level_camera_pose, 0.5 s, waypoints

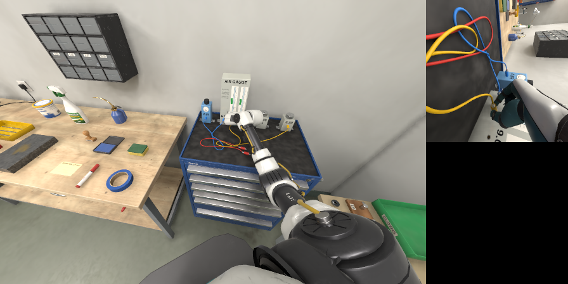R 111 523 705, 15 67 73, -98 0 19, 2, tips 13 35 124, 16 58 125, 7 45 63, -10 43 56, -22 42 52. Base. Camera 574, 0 70 72, 100 0 0
R528631426515567573402500519002t500500500i500500500m500500500r500500500l500500500 B500500500

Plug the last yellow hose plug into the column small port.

R528631429515567573402500519000t502513496i502487496m500500501l501499500
